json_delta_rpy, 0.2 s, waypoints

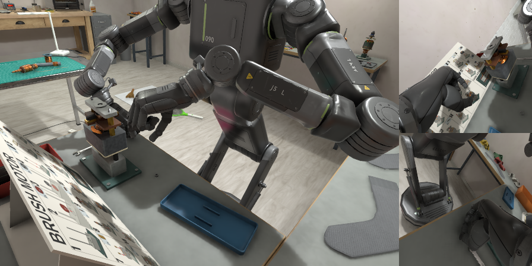R 320 -184 817, 0 0 -100, -49 87 0, 0, tips 18 34 106, 19 55 107, 7 44 68, -10 40 60, -21 39 55. L 438 103 1017, 25 -17 -95, -78 55 -31, 15, tips 15 -26 124, 15 -68 125, 7 -44 74, -10 -40 66, -21 -39 60. Base. Camera 694 490 1303, -64 -56 -52, -69 72 6

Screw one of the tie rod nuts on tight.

{"right": {"position": {"x": -0.5, "y": 0.4, "z": 9.2}, "thumb": {"thumb_x": 0.4, "thumb_y": 2.8, "thumb_z": -1.2}, "index": {"index_x": 0.5, "index_y": -3.2, "index_z": -1.4}, "middle": {"middle_x": 0.0, "middle_y": 0.5, "middle_z": -2.1}, "ring": {"ring_x": -0.1, "ring_y": 0.5, "ring_z": -1.4}, "little": {"little_x": 0.1, "little_y": 1.0, "little_z": -1.4}}, "left": {"thumb": {"thumb_x": 0.2, "thumb_y": -0.3, "thumb_z": 0.0}, "index": {"index_x": 0.3, "index_y": 1.1, "index_z": 0.0}, "middle": {"middle_x": -0.1, "middle_y": -0.2, "middle_z": 0.1}, "ring": {"ring_x": -0.1, "ring_y": 0.1, "ring_z": 0.0}, "little": {"little_x": -0.4, "little_y": -0.5, "little_z": -0.8}}, "base": {"forward": 0.1, "left": 0.1, "turn_left": 0.0}}
